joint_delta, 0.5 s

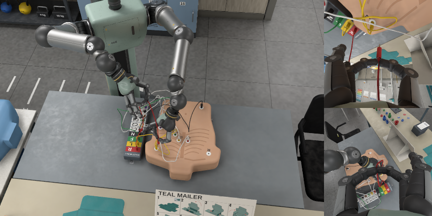R joints 135 28 -113 77 -46 27 -148, 720 -66 499, 54 49 -68, 62 -78 -7, 0, tips 0 -10 129, 23 77 145, 0 4 132, -23 78 145. L joints 107 5 -120 49 -40 41 -6, 751 -37 221, 17 -52 -84, 95 31 0, 1, tips 0 11 129, 23 -79 145, 0 -8 131, -23 -78 145. Torso joints 680. Base. Camera 1515 -292 1571, -56 21 -81, 37 93 -2

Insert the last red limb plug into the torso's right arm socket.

R499395492447445475574501t500512491i500500500m500479484r500500500 L519555489451450491542499t500487491i500500500m500520485r500500500 B500500500
